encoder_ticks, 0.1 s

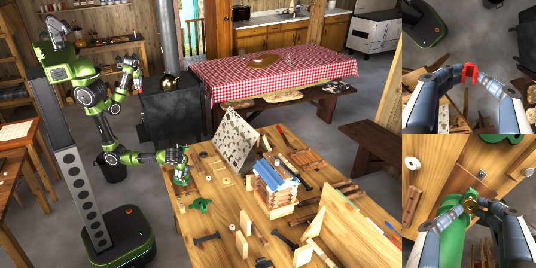R joints 47 0 102 44 -91 114, 412 -446 105, 3 11 -99, -90 -43 -8, 21, tips 0 -18 145, 12 22 146, -12 17 147. L joints 14 23 124 -23 -110 -161, 521 370 371, 0 1 -100, 67 74 1, 18, tips 0 18 144, 12 -17 145, -12 -17 145. Torso joints 719. Base. Camera -116 -1600 1190, 42 73 -54, 84 -54 -7
2585,2050,3211,2543,1016,3342,21,0,-18,145,12,22,146,-12,17,147,2202,2308,3454,1785,801,214,18,0,18,144,12,-17,145,-12,-17,145,719,0,0,2048

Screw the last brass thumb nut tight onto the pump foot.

2583,2046,3203,2542,1029,3332,6,0,-15,144,12,19,146,-12,14,146,2202,2309,3453,1784,801,214,4,0,-5,134,12,3,137,-12,4,134,719,0,0,2048
